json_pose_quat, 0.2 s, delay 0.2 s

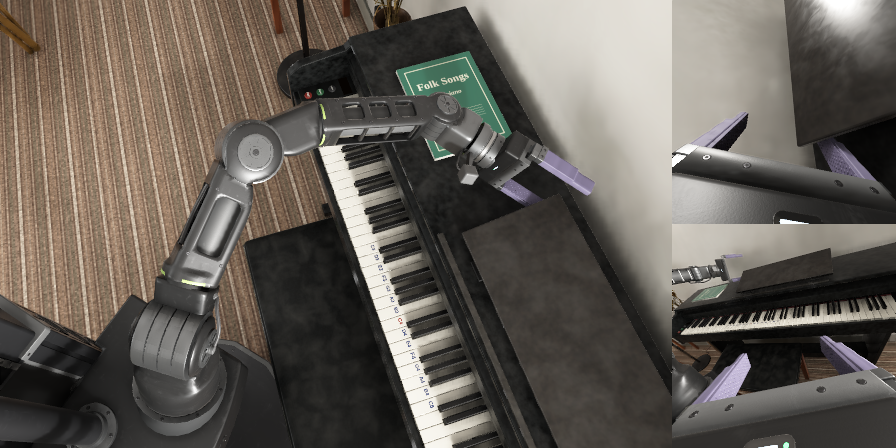R 349 -37 958, 31 80 -51, 91 -41 -8, 110. L 493 743 912, 96 2 -27, -27 -1 -96, 110. Camera 389 188 1762, -23 34 -91, 86 51 -3
{"right": {"position": [0.349, -0.037, 0.958], "rotation": [0.298, -0.742, -0.454, -0.394], "gripper": 0.110}, "left": {"position": [0.493, 0.743, 0.912], "rotation": [0.431, -0.569, 0.558, -0.423], "gripper": 0.110}}

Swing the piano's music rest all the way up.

{"right": {"position": [0.349, -0.038, 0.959], "rotation": [0.299, -0.741, -0.454, -0.395]}, "left": {"position": [0.471, 0.714, 0.970], "rotation": [0.417, -0.551, 0.575, -0.439]}}
